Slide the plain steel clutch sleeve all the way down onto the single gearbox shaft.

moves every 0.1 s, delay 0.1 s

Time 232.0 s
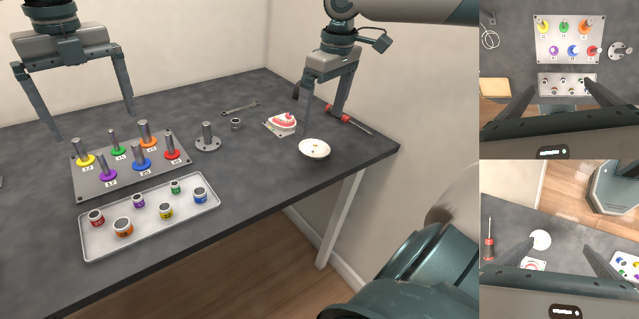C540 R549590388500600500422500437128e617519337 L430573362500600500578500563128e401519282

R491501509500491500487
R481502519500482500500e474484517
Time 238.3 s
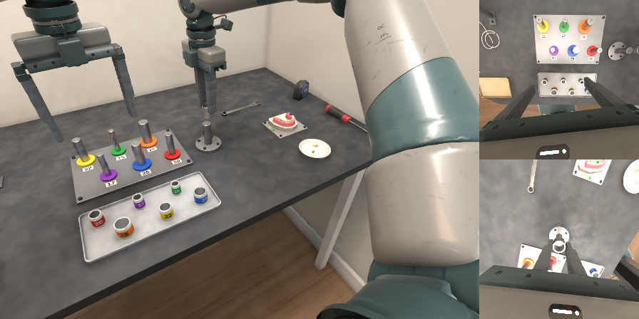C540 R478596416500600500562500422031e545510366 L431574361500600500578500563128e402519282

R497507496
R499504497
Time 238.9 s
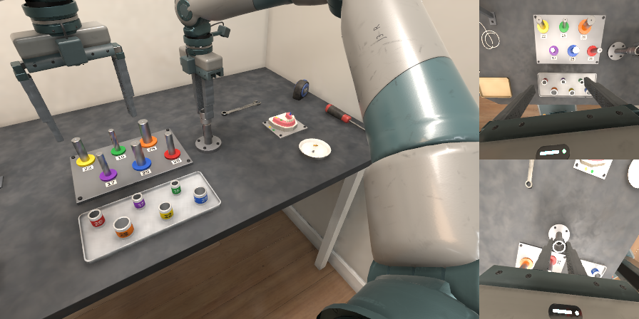C540 R476599414500600500562500422031e544510366 L431573361500600500578500563128e402519282

hold
R500500499500501500500
R501502499500504500500
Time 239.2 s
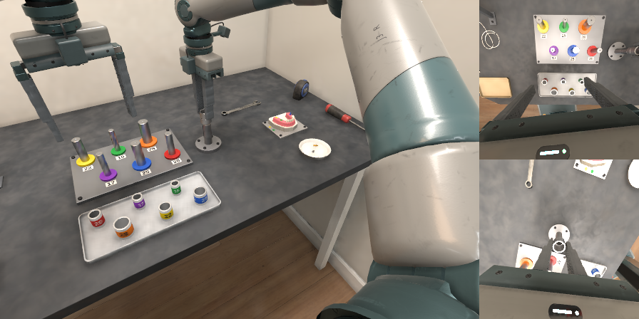C540 R477599414500600500562500422031e544510366 L431573361500600500578500563128e402519282

R501503499500509500500
R501503499500514500500
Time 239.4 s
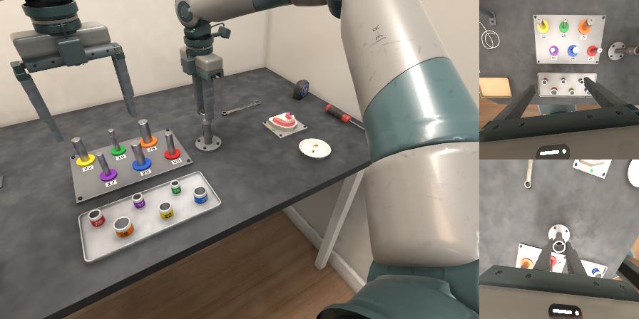C540 R477600415500600500560500420031e544510366 L431573361500600500578500563128e402519282

R500502499501517500500
R500501499501519500500
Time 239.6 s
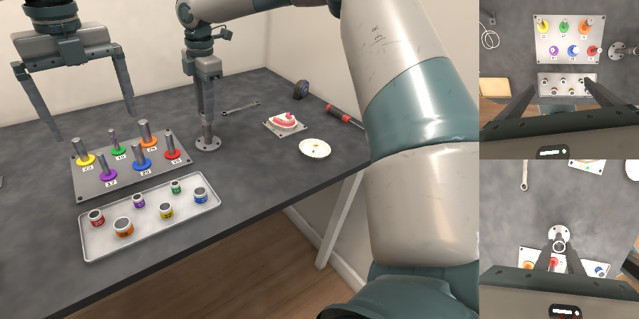C540 R477600415500600500554500416031e544510366 L431573361500600500578500563128e402519282

R500501498500519500500
R500502499500518500500
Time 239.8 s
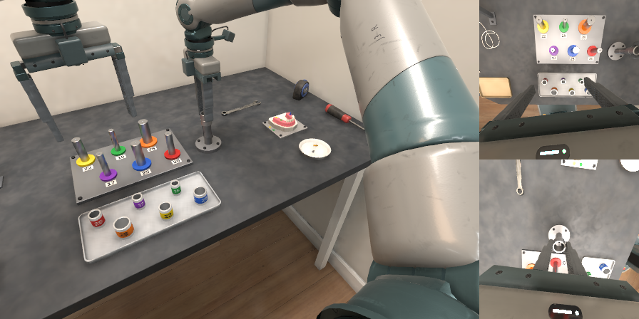C540 R477601415500600500545500411031e544510366 L431573361500600500578500563128e402519282

hold
R500501499500507500500
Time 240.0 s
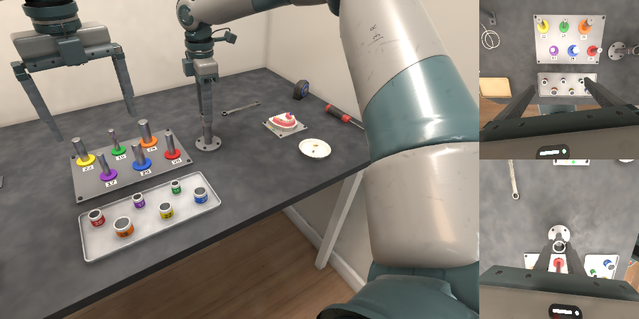C540 R477601415500600500536500407031e543510365 L431573361500600500578500563128e402519282

hold
hold
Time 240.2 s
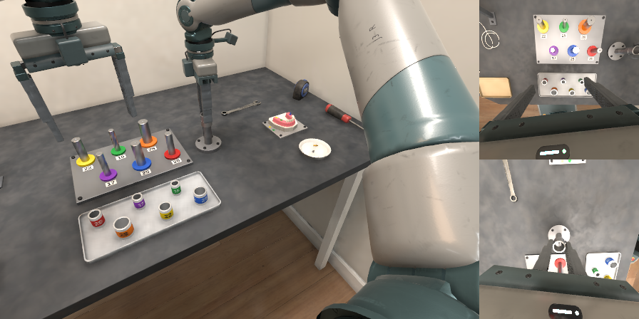C540 R477602415500600499533500406031e543510365 L431573361500600500578500563128e402519282

hold
hold
R500502499
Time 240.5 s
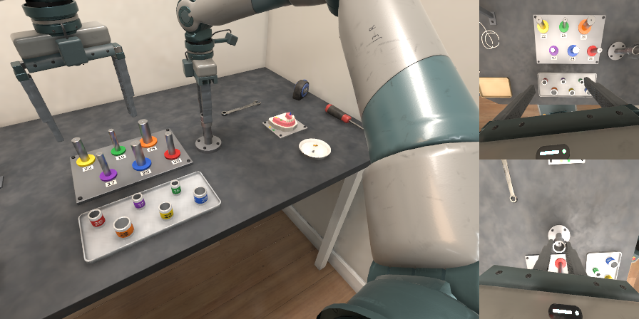C540 R477602415500600500532500405031e543510365 L431573361500600500578500563128e402519282

R500507498
R500513499
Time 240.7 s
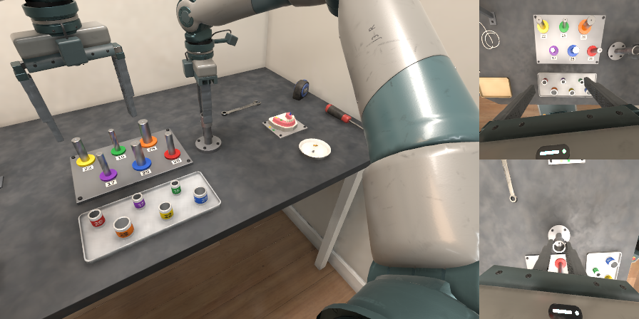C540 R477602415500600500532500405031e543510366 L431573361500600500578500563128e402519282

R500517499
R500523499
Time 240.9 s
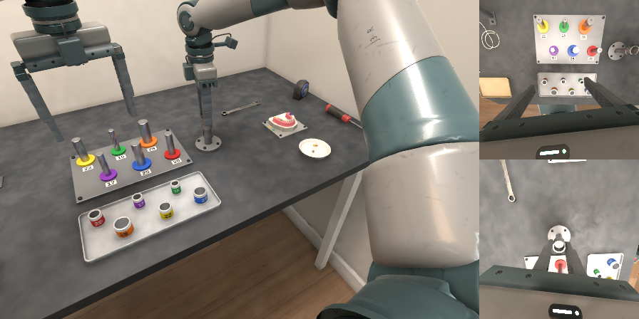C540 R477605415500600500532500405031e543510366 L431573361500600500578500563128e402519282

R500527499
R500529499
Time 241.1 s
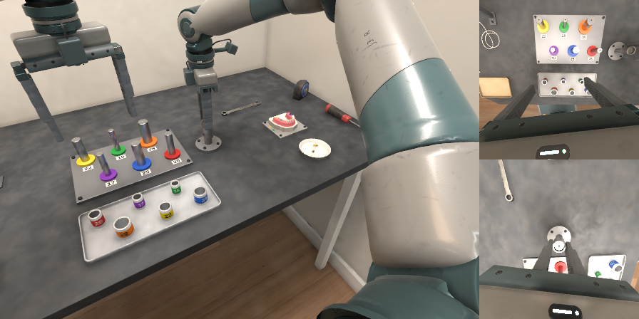C540 R477608415500600500532500405031e542512367 L431573362500600500578500563128e402519282

R500527499
R500520499
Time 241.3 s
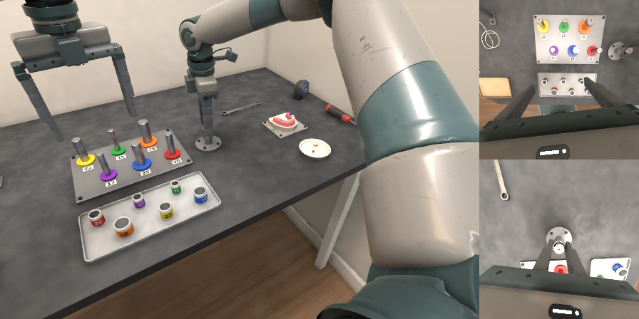C540 R477613415500600500532500405031e542514368 L431573362500600500578500563128e402519282

R500514499
hold
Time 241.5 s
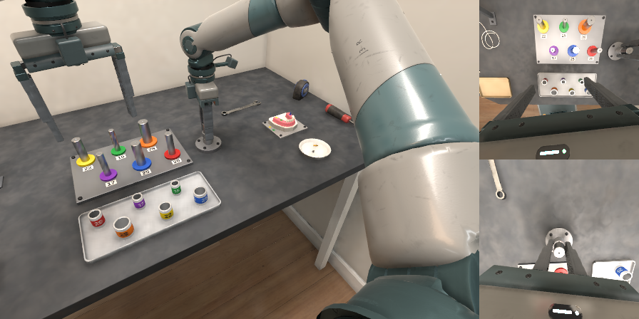C540 R477617415500600500532500405031e541516368 L431573361500600500578500563128e402519282

hold
hold
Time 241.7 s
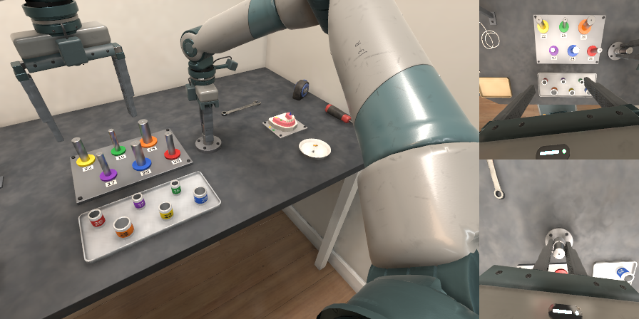C540 R477618415500600500532500405031e541517369 L431573362500600500578500563128e402519282

hold
R500501499500500500524
hold
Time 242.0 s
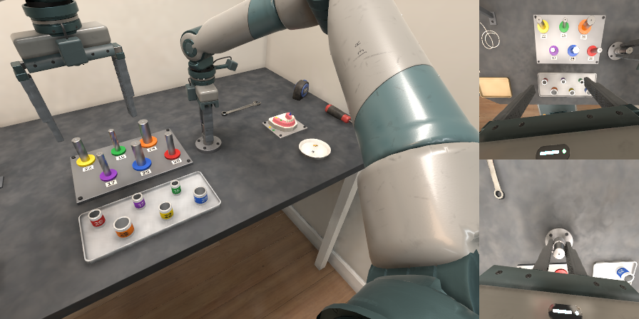C540 R477618415500600500532500405031e541517369 L431573362500600500578500563128e402519282

hold
R500499498
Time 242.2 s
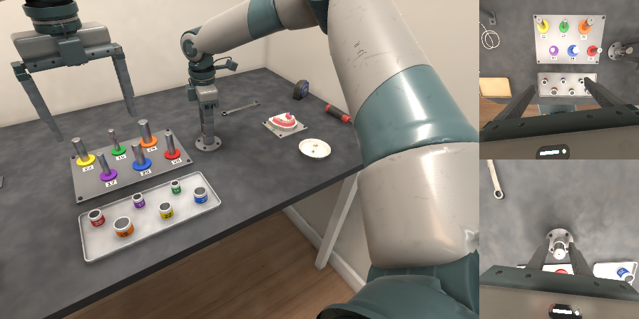C540 R477618415500600500532500405055e541517369 L431573362500600500578500563128e402519282

R500497497
R500492498
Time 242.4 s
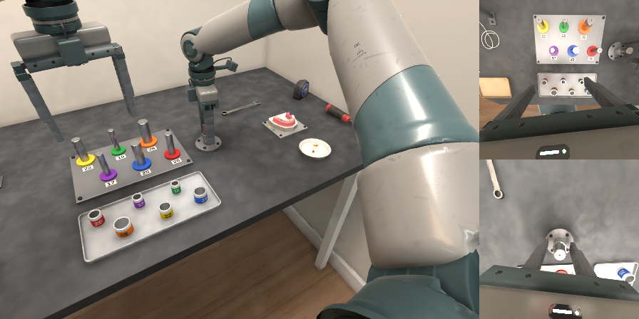C540 R477619415500600499532500405055e541517369 L431573361500600500578500563128e402519282

R500485498
R500471499
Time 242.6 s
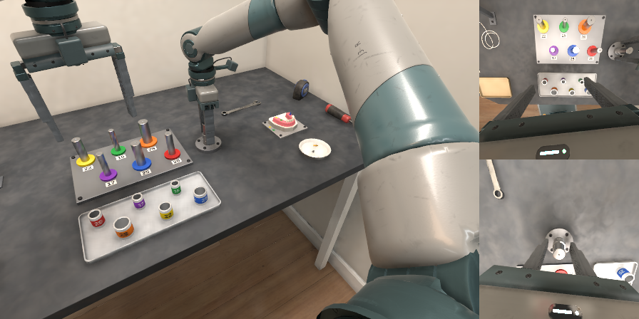C540 R477618415500600500532500405055e541517369 L431573361500600500578500563128e402519282

R500457498
R500444499e500477490
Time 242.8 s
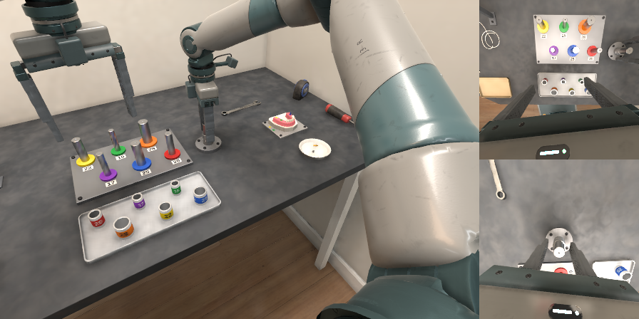C540 R477615415500600499532500405055e542516368 L431573361500600500578500563128e402519282

R500437498e502479490
R500436498e503484492
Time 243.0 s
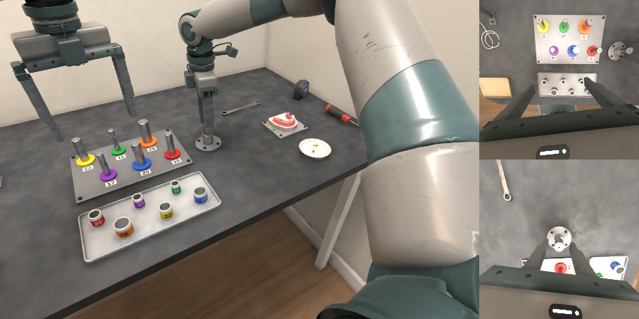C540 R477607415499600500532500405055e543512366 L431573361500600500578500563128e402519282

R500440498e502488494
R500452499
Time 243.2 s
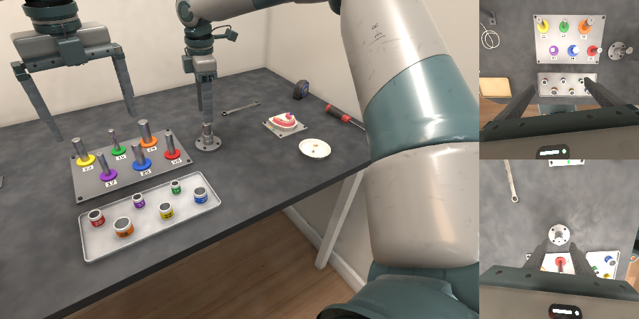C540 R477597415499600500532500405055e544508365 L431573361500600500578500563128e402519282

R500465499
R500480498
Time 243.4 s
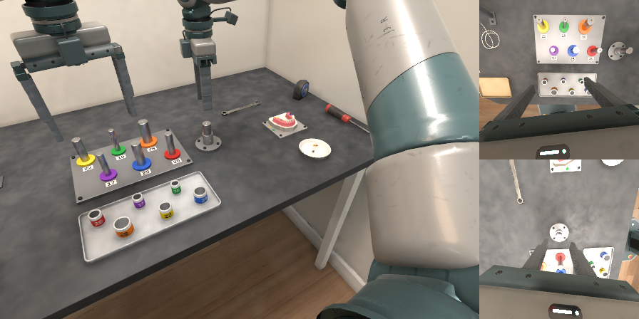C540 R477588415499600500532500405055e545506364 L431573361500600500578500563128e402519282

hold
hold
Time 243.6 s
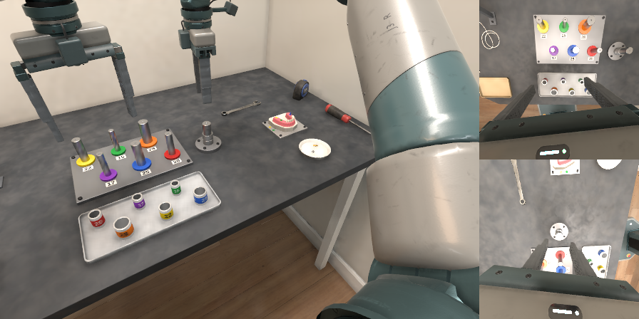C540 R477584415500600500532500405055e544505363 L431573362500600500578500563128e402519282

hold
hold
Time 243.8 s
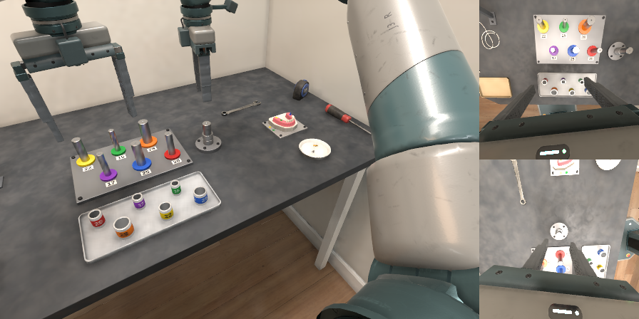C540 R477584415500600500532500405055e544505363 L431573361500600500578500563128e402519282

hold
hold
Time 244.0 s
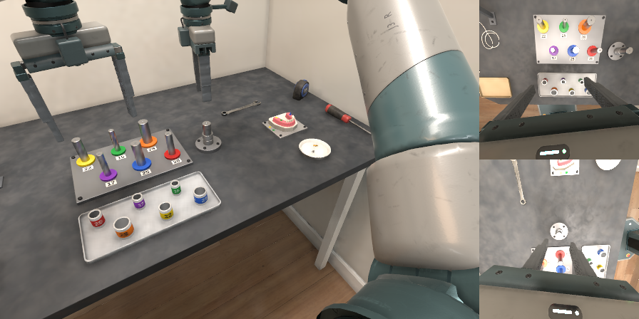C540 R477583415500600500532500405055e544505363 L431573361500600500578500563128e402519282

hold
hold
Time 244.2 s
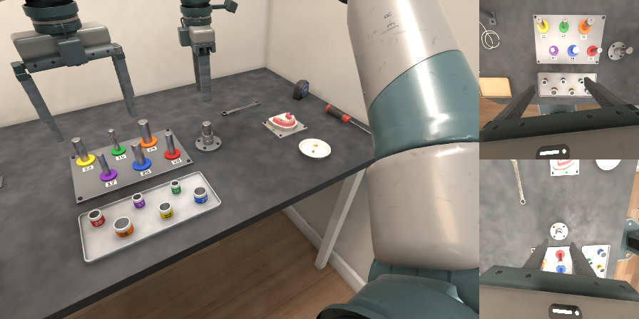C540 R477583415500600500532500405055e544505363 L431573361500600500578500563128e402519282

hold
hold
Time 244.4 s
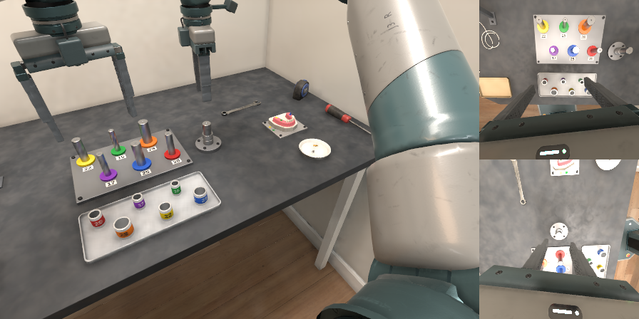C540 R477583415500600500532500405055e544505363 L431573361500600500578500563128e402519282

done
